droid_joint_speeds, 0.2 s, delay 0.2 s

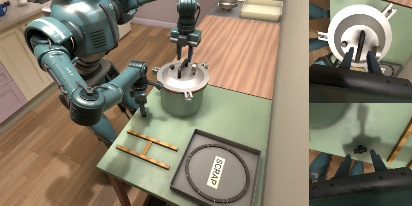R joints 82 31 -107 125 -109 78 -112, 306 -83 823, 0 -1 -100, 49 -87 1, 50. L joints 103 28 -93 100 102 -92 -19, 438 81 1015, 0 0 -100, 100 -2 0, 35. Torso joints 375. Base. Camera 671 -633 1486, -34 63 -70, 90 44 -5

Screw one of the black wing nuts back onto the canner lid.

[-0.05, 0.00, -0.03, -0.04, -0.06, -0.04, 0.03, 0.54, 0.01, 0.35, -0.10, -0.30, -0.03, -0.04, -1.52, 0.61, -0.001, 0.000, 0.000, 0.00]
